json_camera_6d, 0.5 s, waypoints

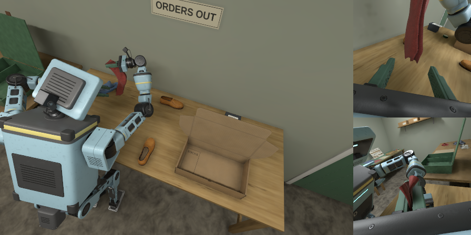R -434 -330 1073, -99 12 -5, -13 -80 59, 4. L -504 -188 1243, 95 9 31, 12 79 -60, 66. Base. Camera 1071, 6 -60 -79
{"right": {"position": [-0.434, -0.330, 1.073], "rotation": [-0.033, -0.591, -0.806, -0.126, -0.797, 0.590], "gripper": 0.004}, "left": {"position": [-0.504, -0.188, 1.243], "rotation": [0.304, -0.605, -0.736, 0.119, 0.791, -0.600], "gripper": 0.066}, "base": [0.000, 0.000, 0.000]}

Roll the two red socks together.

{"right": {"position": [-0.434, -0.330, 1.073], "rotation": [-0.032, -0.590, -0.807, -0.126, -0.798, 0.589], "gripper": 0.000}, "left": {"position": [-0.440, -0.185, 1.255], "rotation": [0.303, -0.605, -0.737, 0.122, 0.791, -0.599], "gripper": 0.066}, "base": [0.000, 0.000, 0.000]}
